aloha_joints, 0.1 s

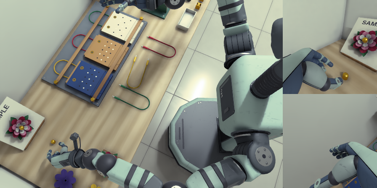R joints 152 55 72 116 60 25 74, 549 -213 361, 79 60 9, 60 -73 -32, 81, tips 13 -10 103, 18 89 104, 3 90 105, -11 90 102. L joints 103 30 68 63 30 14 2, 766 191 36, 51 -58 -64, -75 -66 -1, 19, tips 12 -17 104, 13 -61 105, 5 -36 62, -8 -34 55. Torso joints 535. Base. Camera 434 296 945, 1 -35 -94, -100 -3 0
[1.796, 0.524, 1.193, 1.094, 0.518, 0.240, 0.042, 0.24, 0.012, -0.017, 0.104, 0.013, -0.061, 0.105, 0.005, -0.036, 0.062, -0.008, -0.034, 0.055, 2.652, 0.956, 1.252, 2.024, 1.039, 0.435, 1.285, 1.00, 0.013, -0.010, 0.103, 0.018, 0.089, 0.104, 0.003, 0.090, 0.105, -0.011, 0.090, 0.102, 0.535, 0.000, 0.000, 0.000]

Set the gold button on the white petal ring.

[1.754, 0.438, 1.188, 0.974, 0.495, 0.211, 0.038, 0.25, 0.013, -0.017, 0.104, 0.013, -0.062, 0.105, 0.005, -0.036, 0.062, -0.008, -0.034, 0.055, 2.652, 0.956, 1.252, 2.024, 1.039, 0.435, 1.285, 1.00, 0.013, -0.010, 0.103, 0.018, 0.089, 0.104, 0.003, 0.090, 0.105, -0.011, 0.090, 0.102, 0.534, 0.000, 0.000, 0.000]
